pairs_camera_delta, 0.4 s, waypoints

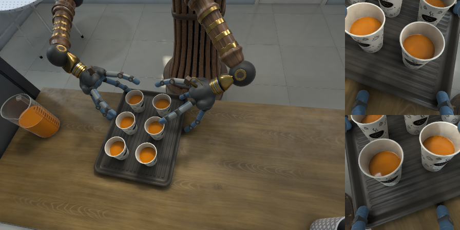R -215 -62 779, 77 58 26, -63 65 42, 195, tips 0 -110 179, 109 0 179, 1 108 179, -109 0 179. L 7 -31 742, -77 36 53, -54 -81 -22, 195, tips 0 110 179, 110 0 179, 1 -108 179, -110 0 179. Camera 717, -8 -48 -87

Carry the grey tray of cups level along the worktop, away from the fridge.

R: position x=+14 y=+1 z=-3 rotation rx=+0.1 ry=+0.1 rz=-0.1 thumb thumb_x=+0 thumb_y=+0 thumb_z=+0 index index_x=+0 index_y=+0 index_z=+0 middle middle_x=-2 middle_y=+3 middle_z=-1 ring ring_x=+0 ring_y=+0 ring_z=+0 | L: position x=-14 y=-4 z=+2 rotation rx=+0.4 ry=-0.2 rz=+0.3 middle middle_x=-3 middle_y=-4 middle_z=-1
